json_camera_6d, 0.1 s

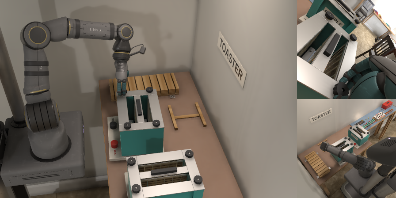R -95 -33 1324, 0 76 65, -12 65 -75, 19, tips 13 23 104, 18 55 105, 4 54 105. Base. Camera 1009, 0 -76 -65
{"arm": {"position": [-0.095, -0.033, 1.324], "rotation": [0.993, 0.077, -0.085, -0.115, 0.648, -0.753], "gripper": 0.019, "thumb": [0.013, 0.023, 0.104], "index": [0.018, 0.055, 0.105], "middle": [0.004, 0.054, 0.105]}, "base": [0.000, 0.000, 0.000]}

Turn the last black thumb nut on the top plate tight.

{"arm": {"position": [-0.094, -0.033, 1.323], "rotation": [1.000, 0.003, 0.000, -0.002, 0.652, -0.758], "gripper": 0.021, "thumb": [0.012, 0.023, 0.104], "index": [0.018, 0.056, 0.105], "middle": [0.004, 0.056, 0.105]}, "base": [0.000, 0.000, 0.000]}
